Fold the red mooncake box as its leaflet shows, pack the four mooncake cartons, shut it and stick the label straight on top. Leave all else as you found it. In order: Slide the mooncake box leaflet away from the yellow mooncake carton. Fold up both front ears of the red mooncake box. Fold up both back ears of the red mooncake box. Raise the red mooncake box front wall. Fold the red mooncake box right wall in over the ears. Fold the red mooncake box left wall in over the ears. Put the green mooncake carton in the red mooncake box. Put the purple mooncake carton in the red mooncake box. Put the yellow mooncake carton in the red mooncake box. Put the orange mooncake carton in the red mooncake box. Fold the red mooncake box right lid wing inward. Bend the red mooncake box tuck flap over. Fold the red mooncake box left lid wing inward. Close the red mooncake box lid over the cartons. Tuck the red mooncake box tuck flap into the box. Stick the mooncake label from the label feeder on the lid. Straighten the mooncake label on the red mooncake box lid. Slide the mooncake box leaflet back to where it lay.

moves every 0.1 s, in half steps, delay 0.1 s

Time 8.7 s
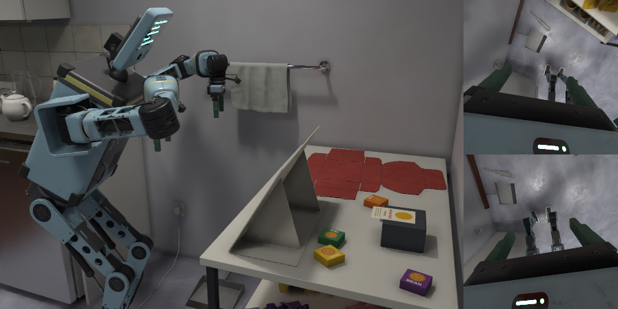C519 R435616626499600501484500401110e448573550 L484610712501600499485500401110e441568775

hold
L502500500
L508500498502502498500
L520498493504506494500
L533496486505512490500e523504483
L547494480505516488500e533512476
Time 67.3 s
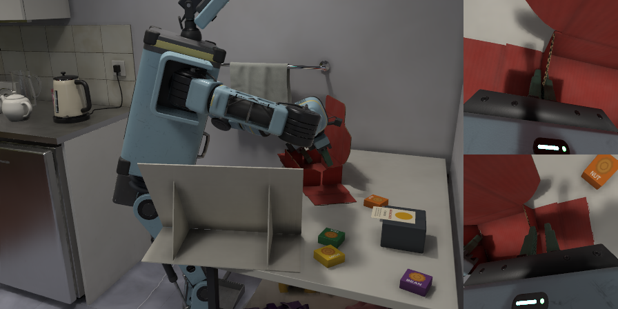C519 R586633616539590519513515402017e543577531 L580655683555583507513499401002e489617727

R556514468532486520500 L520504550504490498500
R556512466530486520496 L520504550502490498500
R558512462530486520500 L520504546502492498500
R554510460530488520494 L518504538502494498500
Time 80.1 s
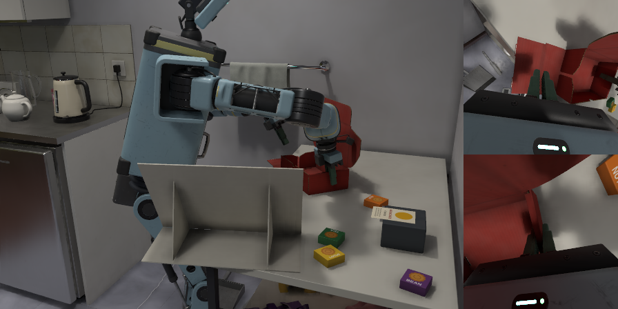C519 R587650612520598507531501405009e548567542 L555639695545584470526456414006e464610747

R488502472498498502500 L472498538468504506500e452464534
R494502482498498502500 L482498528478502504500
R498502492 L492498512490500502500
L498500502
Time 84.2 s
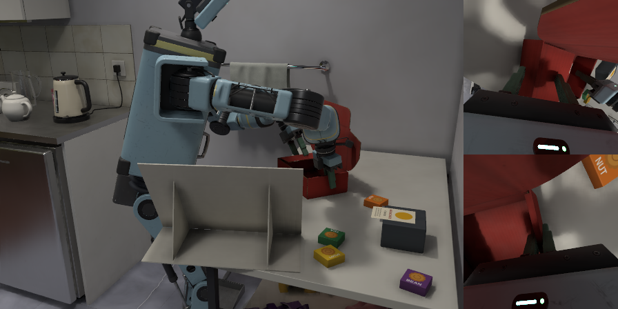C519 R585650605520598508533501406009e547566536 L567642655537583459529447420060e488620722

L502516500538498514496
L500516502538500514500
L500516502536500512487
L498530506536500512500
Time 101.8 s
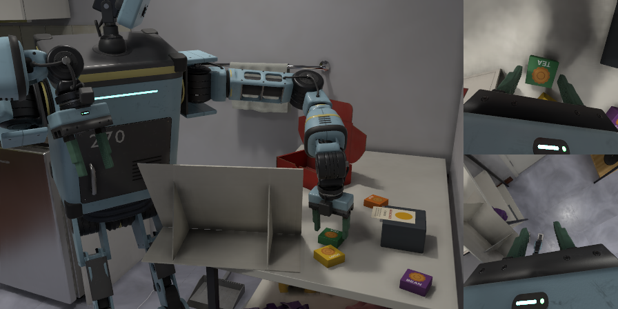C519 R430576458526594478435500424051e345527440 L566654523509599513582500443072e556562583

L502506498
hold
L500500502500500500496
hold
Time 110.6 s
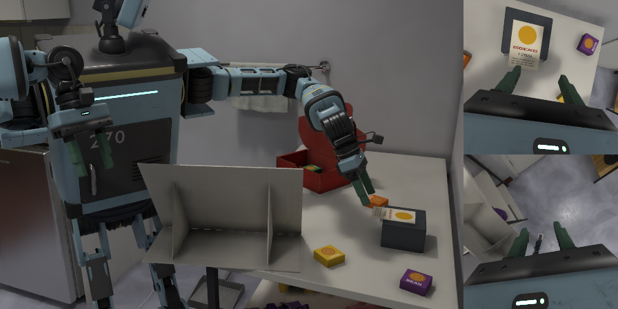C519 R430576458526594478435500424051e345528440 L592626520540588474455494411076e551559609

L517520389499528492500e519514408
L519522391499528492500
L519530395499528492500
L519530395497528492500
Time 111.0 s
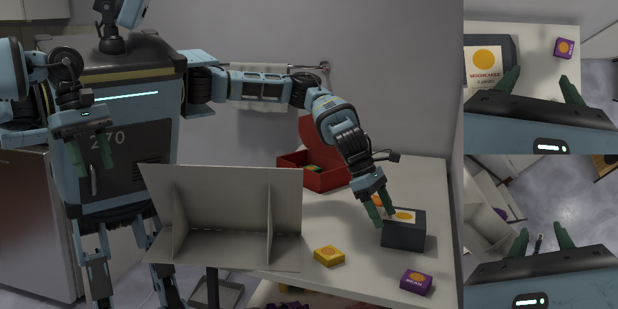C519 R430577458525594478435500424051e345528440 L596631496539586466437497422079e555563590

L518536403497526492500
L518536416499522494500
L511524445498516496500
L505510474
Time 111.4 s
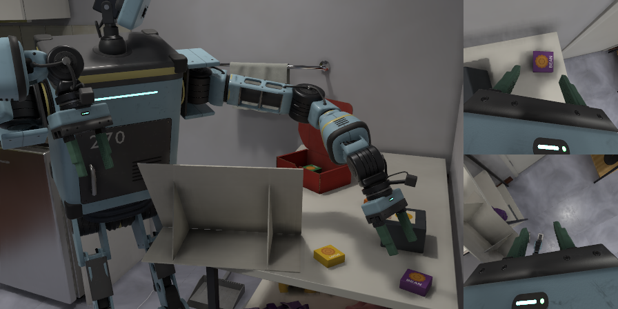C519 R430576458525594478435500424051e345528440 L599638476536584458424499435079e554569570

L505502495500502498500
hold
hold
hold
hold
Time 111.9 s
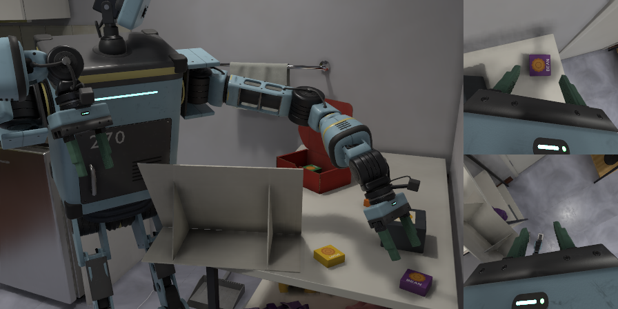C519 R430576458526594478435500424051e345528440 L600639475536583457423500436079e553571567

L500500502
L502500502
L502500502
hold
hold
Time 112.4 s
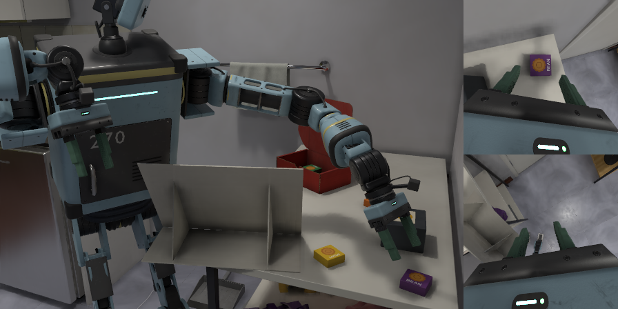C519 R430576458526594478435500424051e345528440 L600639475536583457423500436079e553571567

L505524491498484498500
L512548481497470496496e483522454
L515560476497470496500e477530441
L519554474497476496497
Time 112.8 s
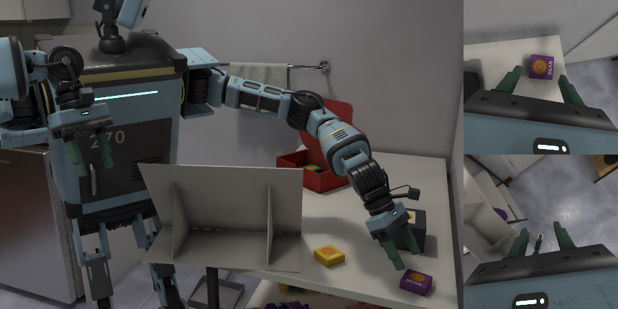C519 R430576458526594478435500424051e345528440 L602646472543582461432500426075e552573562

L521552478498486498500
L522542481
L513526490
hold
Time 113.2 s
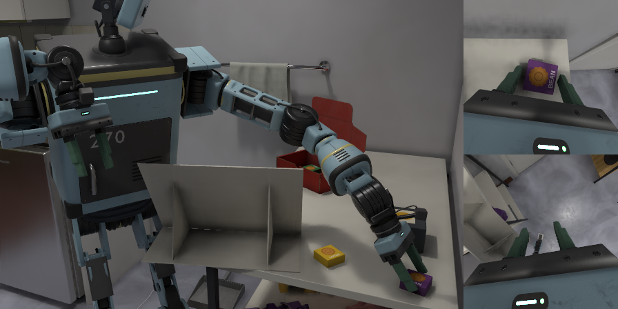C519 R430576458526594478435500424051e345528440 L606656468547581465439500421072e546580550

hold
L500500500500500500496
hold
L500500500500500500496
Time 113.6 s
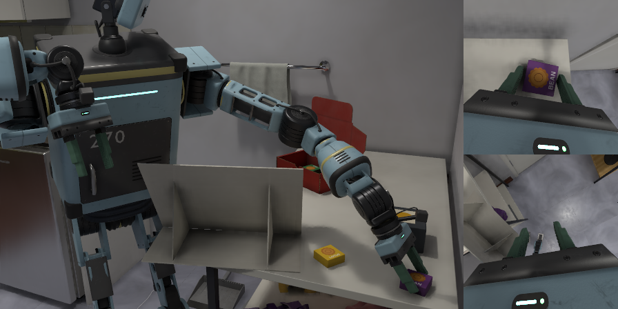C519 R430576458526594478435500424051e345528440 L606656468547581464439500421068e545581549

L500500500
L500500500500500500496
hold
L500500500500500500496
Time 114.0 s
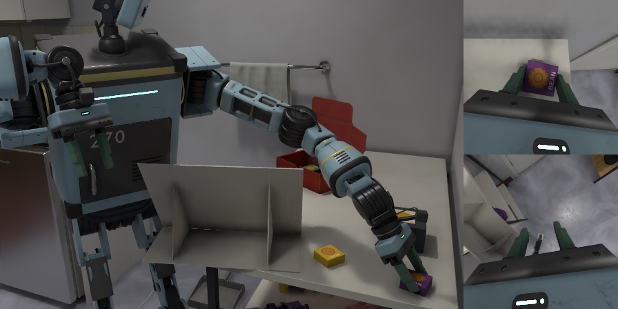C519 R430576458526594478435500424051e345528440 L606656468547581464439500421060e545581549

hold
L500500500500500500496
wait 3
L491456509
L483416520500498502500
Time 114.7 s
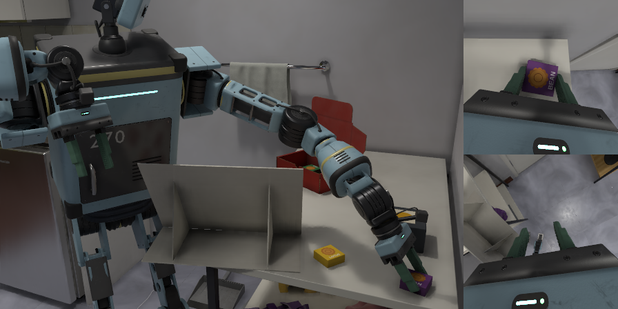C519 R430576458526594478435500424051e345528440 L606656468547581465439500421057e545581549

L482404548500490504500e543438580
L480422570501484506500e534446587
L482432586501480506500e527454594
L481442592501478508500
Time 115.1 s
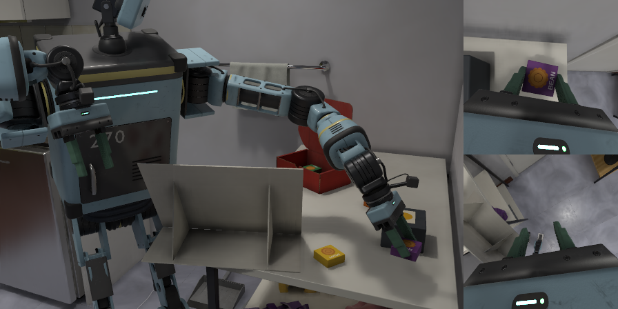C519 R430576458526594478435500424051e345528440 L602637479547582468446499416057e553570565

L480448598501476510500
L480450600501474510500
L479454604501474508500
L479460604501476508500
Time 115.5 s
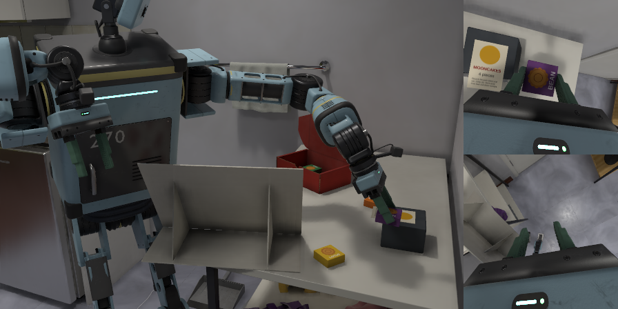C519 R430576458526594478435500424051e345528440 L597626500547585476461496408057e555563585

L481464609501476510500
L481470609501474510500
L481474610501474508500
L479480610501474508500
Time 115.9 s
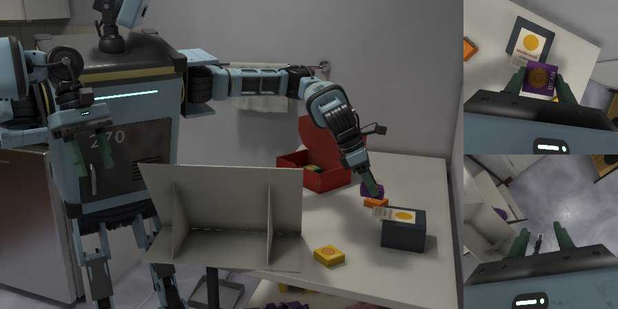C519 R430576458526594478435500424051e345528440 L593619523545588485479494402057e553559604

L481484612501474510500
L481488612501474510500
L480492614501476508500e456486583
L481496612501476508500e450492579
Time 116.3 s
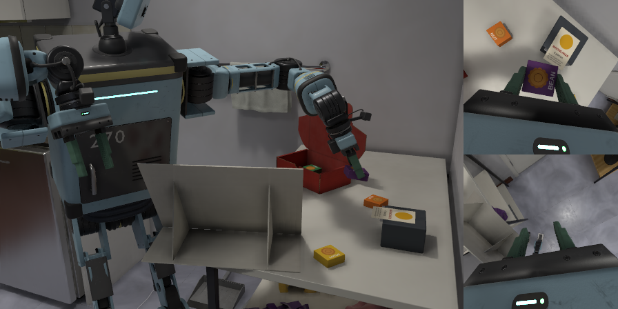C519 R430576458526594478435500424051e345528440 L588615547541591493497494400057e546555622

L481500612499474510500
L481502610499476508500
L481508612501476508500
L481510610501476508500
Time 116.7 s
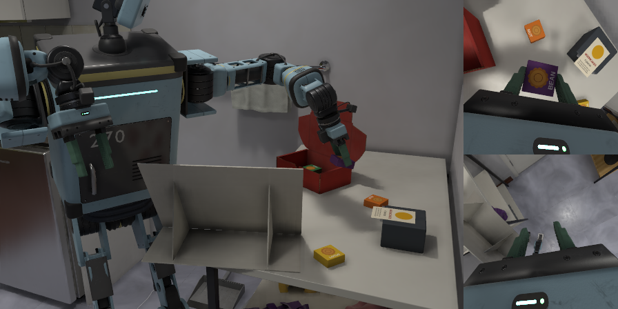C519 R430576458526594478435500424051e345527440 L584616571537593500515493401057e533553638

L481512610501476510500e437492553
L481514610501476510500e436496549
L481516609501476508500e436492543
L481518609501476508500e439490537
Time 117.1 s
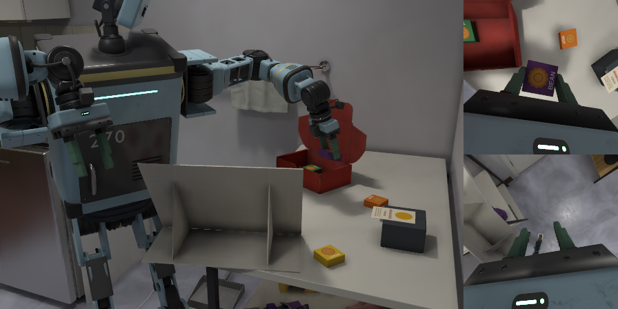C519 R430576458526594478435500424051e345527440 L580619595530595506533495406057e520550650

L481520607501476508500e442492531
L481522605501476508500e447494526
L481524605501478508500e451494522
L483520591501480506500e460496517
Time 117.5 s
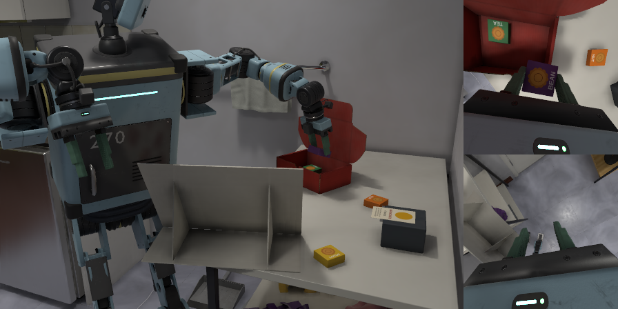C519 R430576458526594478435500424051e345528440 L576623618522597511550498413057e507549657

L489514561502486504500
L495506526
L499502508
hold
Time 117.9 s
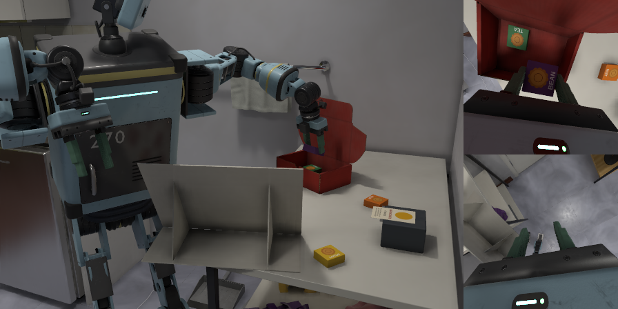C519 R430576458526594478435500424051e345528440 L574626629519597513557500418057e501548659

hold
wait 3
L498498498
hold
hold
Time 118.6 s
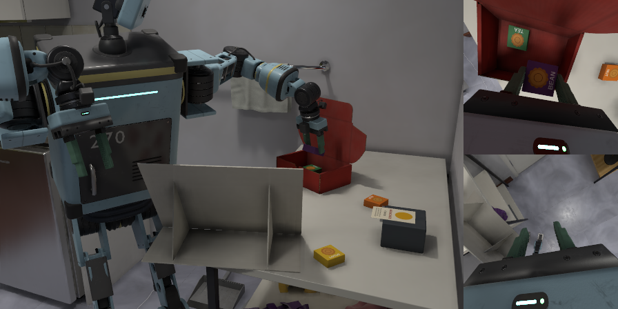C519 R430576458526594478435500424051e345528440 L574626628519597513556500417057e501548659

L500500500
hold
L506504503
L529520513
L553540527
L561556529
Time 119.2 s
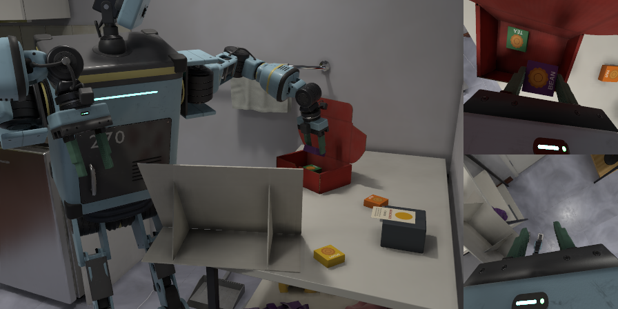C519 R430576458526594478435500424051e345528440 L576628630519597513557500418057e503549659

L553566527e545532481
L532574518e536534482
L515580510e532528482
L507570507e528522483
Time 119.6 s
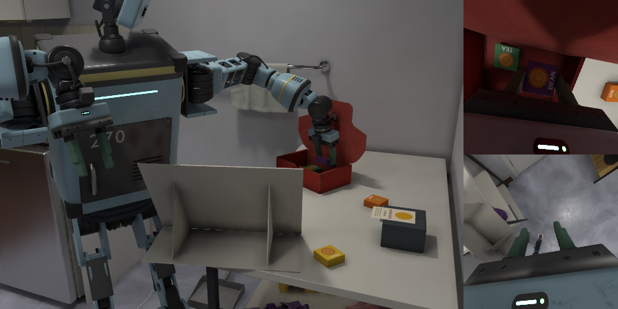C519 R430576458526594478435500424051e345527440 L587642635518598513557500418057e512555655

L507552505e522518486
L509536507e520518488
L511526509500500500513
L507516507
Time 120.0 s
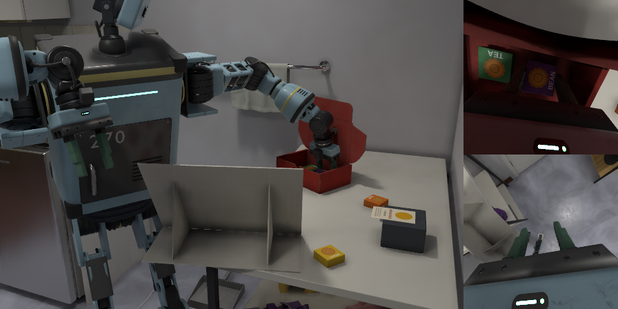C519 R430576458526594478435500424051e345528440 L589654636519597513557500418058e517559652

hold
hold
hold
hold
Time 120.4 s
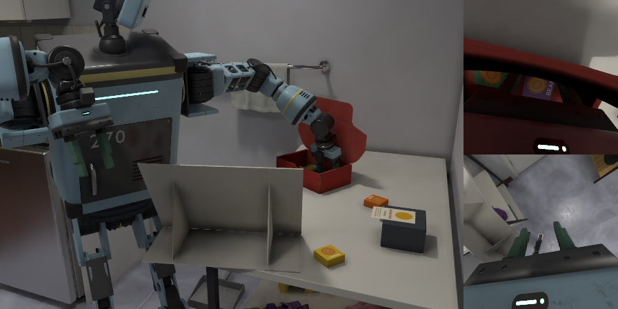C519 R430576458525594478435500424051e345528440 L590656637519597513557500418070e518560651

hold
L502500500
hold
L500492498
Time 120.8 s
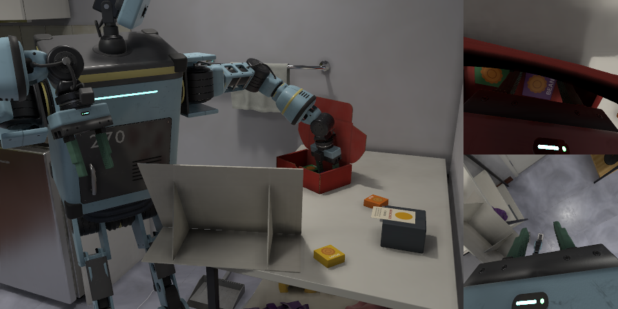C519 R430576458526594478435500424051e345528440 L590656637519597513557500418070e518560651

L493454495
L483414490
L470396480e452464529
L462402467e455470525
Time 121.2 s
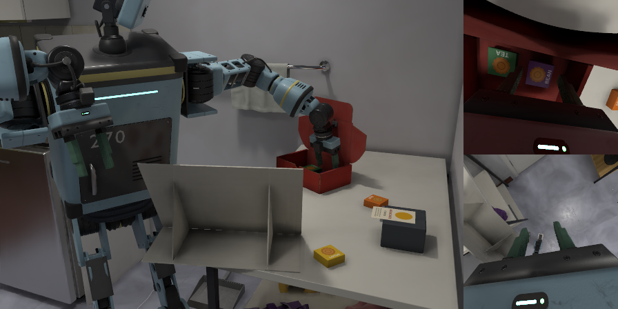C519 R430576458526594478435500424051e345528440 L588643636519597513557500418070e514556653

L465428441498500504500e479478510
L472454416497502508500e509488495
L484480395495504509500e534500482
L491494386495504509503e552506472
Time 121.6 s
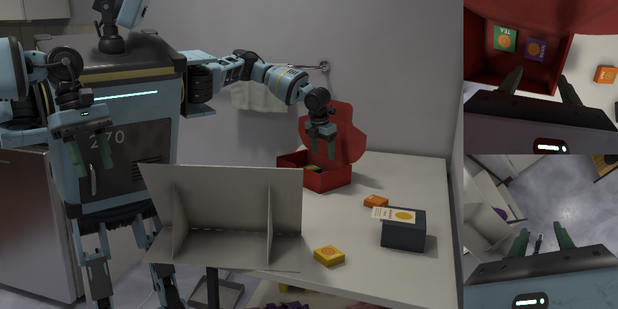C519 R430576458526594478435500424051e345528440 L581629622516598511556500417070e509551656

L494502384495502509500e563510461
L498502385495502509500e564510457
L500504385495504509500e566512450
L502508385495504509500e565512445
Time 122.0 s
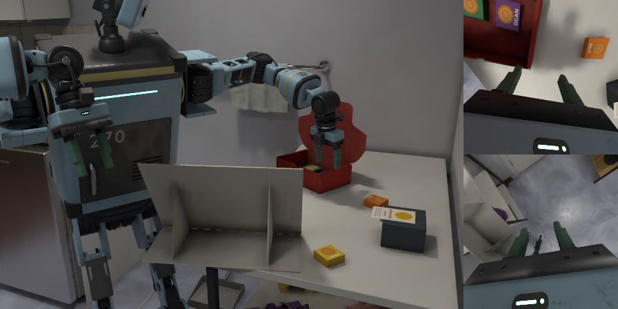C519 R430576458526594478435500424051e345527440 L580630597510599507554501416073e522553649

L502508385493502509500e564512439
L499510387495502509503
L500510385495504509500
L498510385493504507500
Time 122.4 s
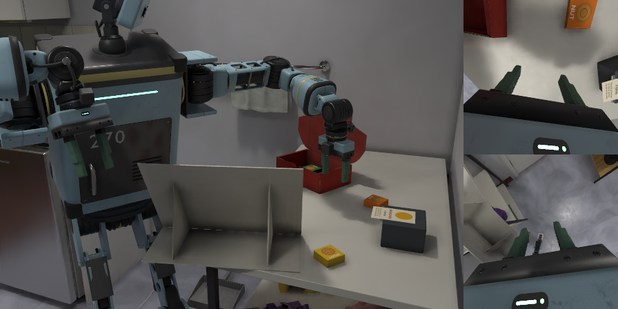C519 R430576458525594478435500424051e345528440 L580631572503600503552501415076e536555635

L493510386493502507500
L489510388495502507500
L485510387495504507500
L481512389495504509503
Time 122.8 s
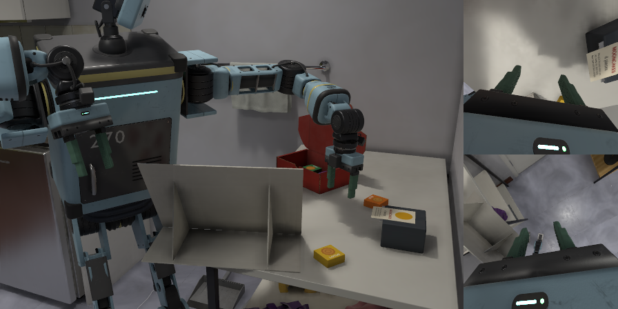C519 R430576458526594478435500424051e345528440 L578634548496600499550501414076e548557618

L477512390495502509500
L473510390493502507500e523506412
L467508391493502505500e516504415
L462506395495502505500e512506415
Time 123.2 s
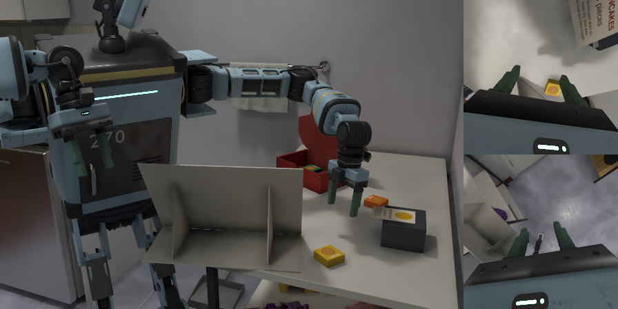C519 R430576458526594478435500424051e345527440 L573636524490599495548501412079e554559599

L458510400495502507500
L460506411495502505500
L473502440496502503500
L487502472
